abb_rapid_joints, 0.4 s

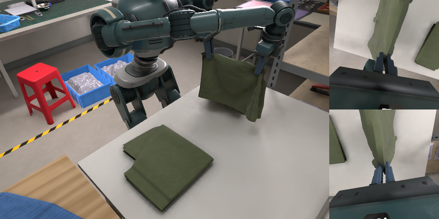R joints 105 -18 -103 36 -62 97 -134, 501 107 1051, -13 -2 -99, -12 99 0, 8. L joints 136 28 -110 136 -70 69 105, 294 85 1050, 21 3 -98, 11 -99 -1, 7. Torso joints 391. Base. Camera 850 -671 1525, -58 51 -63, 69 72 -4
T_ROB_R: MoveAbsJ [105.5,-18.0,-102.9,35.5,-62.1,97.2,-134.3], vmax, fine, tool0;
T_ROB_R: g_MoveTo 8.2;
T_ROB_L: MoveAbsJ [136.0,27.7,-110.2,135.9,-69.8,69.2,104.9], vmax, fine, tool0;
T_ROB_L: g_MoveTo 7.2;
Set_torso [391.4];
Set_base [0.0,0.0,0.0];

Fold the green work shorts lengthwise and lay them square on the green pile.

T_ROB_R: MoveAbsJ [105.0,-17.6,-103.3,36.7,-62.2,96.2,-133.9], vmax, fine, tool0;
T_ROB_R: g_MoveTo 6.9;
T_ROB_L: MoveAbsJ [135.3,27.2,-111.2,136.4,-71.3,68.2,105.9], vmax, fine, tool0;
T_ROB_L: g_MoveTo 6.3;
Set_torso [434.7];
